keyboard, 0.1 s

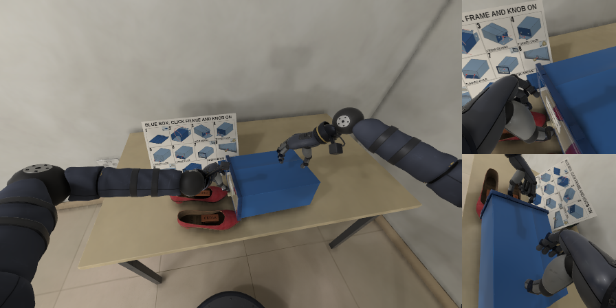R 226 469 424, 3 100 -2, -91 3 40, 60, tips 15 10 124, 21 84 125, 4 84 126, -13 85 122, -27 87 109. L -24 559 408, 49 87 10, 20 0 -98, 42, tips 15 -8 124, 15 -85 125, 6 -43 74, -10 -41 66, -21 -39 60. Base. Head 0 45. Camera 695, 0 71 71, 100 0 0

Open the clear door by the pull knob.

L> d7 w3 x1
